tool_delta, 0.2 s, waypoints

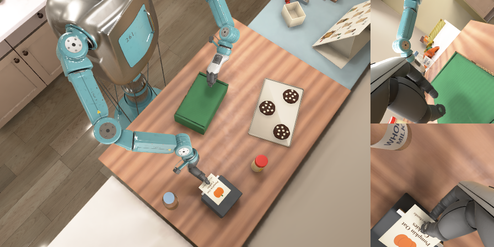R 60 1270 236, 69 38 -62, -28 93 26, 0, tips 16 40 125, 16 56 125, 6 43 75. L 96 1220 671, -2 93 -38, 49 34 80, 6, tips 15 -32 124, 15 -62 125, 6 -44 74. Base. Camera 2250, -2 93 36, 100 2 0

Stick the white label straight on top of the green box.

R500500500500500500501t500502500i501497500m500500500 L500500500500500500501t500501500i500500500m500500500 B500500500
